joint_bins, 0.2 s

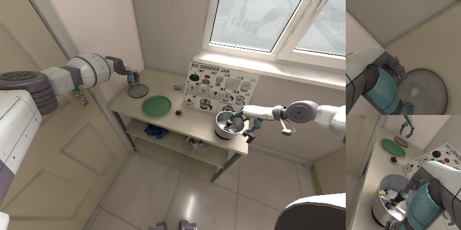R joints 12 91 -29 119 99 -22 -30, 498 -397 953, 11 9 -99, 72 68 14, 51, tips 21 9 153, 21 106 155, 9 55 93. L joints 89 27 -100 47 90 -34 5, 960 230 902, 0 0 -100, -95 31 0, 55, tips 21 -20 153, 33 -96 155, 9 -95 154. Torso joints 549. Base. Camera 130 -6 1523, 63 -5 -78, -7 -100 0

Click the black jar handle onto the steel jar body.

128 126 128 127 126 128 128 109 128 128 128 128 128 128 128 128 128 128 128 128 128 128 128 128 117 128 128 128 128 128 128 128 128 128 128 128 128 128
